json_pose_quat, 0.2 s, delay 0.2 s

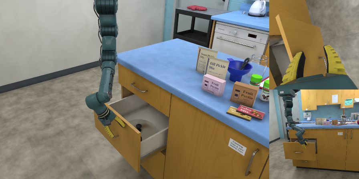R -134 -261 223, 40 -24 -88, -91 0 -42, 61. Base. Camera -624 -1064 1024, 52 69 -50, 80 -61 0
{"arm": {"position": [-0.134, -0.261, 0.223], "rotation": [0.066, -0.668, 0.704, -0.232], "gripper": 0.061}, "base": [0.000, 0.000, 0.000]}

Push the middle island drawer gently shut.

{"arm": {"position": [-0.061, -0.261, 0.223], "rotation": [0.083, -0.663, 0.703, -0.243]}}
